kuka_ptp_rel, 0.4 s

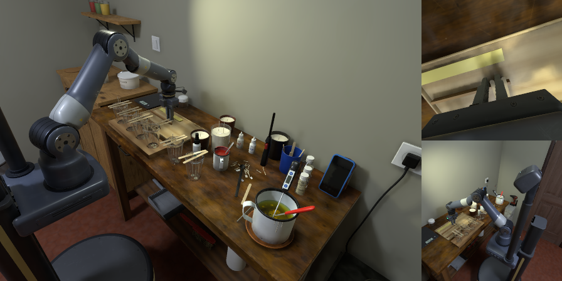R joints -13 53 64 0 63 14, 605 123 28, 0 0 -100, -2 -100 0, 16. Torso joints 532. Base. Camera -57 -816 618, 61 58 -54, 71 -70 4

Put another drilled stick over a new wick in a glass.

PTP_REL {A1 0.01, A2 0.11, A3 -0.17, A4 -0.05, A5 0.17, A6 0.01}
GRIP(6.9)
